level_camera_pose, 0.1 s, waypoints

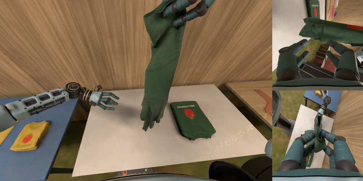R 82 36 261, -53 84 7, -35 -30 89, 0, tips 19 -1 131, 19 11 132, -19 8 132, -19 -8 132. L -127 449 300, 90 44 -6, 44 -90 -4, 49, tips 19 32 131, 19 -33 131, -19 -33 131, -19 33 131. Base. Head -5 48. Camera 838, 0 74 67, 100 0 0
R520509315447584507465470589000t500500500i500500500m500500500r500500500 L468612325590544494544410496049t500500500i500500500m500500500r500500500 B500500500 E500500

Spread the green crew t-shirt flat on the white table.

R520509314447584507464470589000t500530478i500455464m500457463r500543463 L468612325590543492544411509049i500499500r500501500
